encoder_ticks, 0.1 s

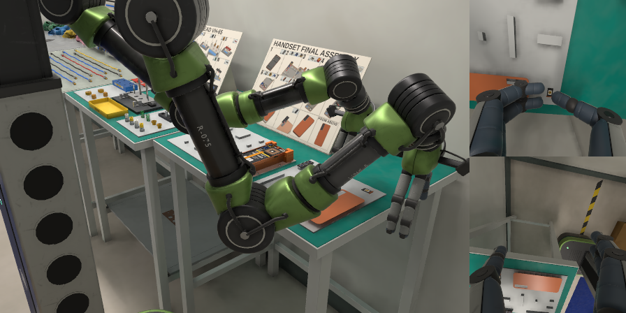R joints 44 14 123 35 -109 141, 433 -474 93, 0 0 -100, -97 -26 0, 126, tips 0 -75 145, 12 74 146, -12 74 146. L joints -49 42 70 -30 -83 -134, 556 -244 68, 2 0 -100, 100 1 2, 10, tips 0 14 129, 12 -13 131, -12 -13 131. Torso joints 515. Base. Camera -229 -817 527, 54 73 -43, 80 -60 -2
2545,2204,3443,2451,812,3654,126,0,-75,145,12,74,146,-12,74,146,1487,2527,2842,1702,1099,523,10,0,14,129,12,-13,131,-12,-13,131,515,0,0,2048

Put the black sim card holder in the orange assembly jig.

2545,2202,3441,2450,813,3653,126,0,-73,145,12,72,146,-12,72,146,1486,2530,2828,1701,1107,529,10,0,14,129,12,-13,131,-12,-13,131,515,0,0,2048
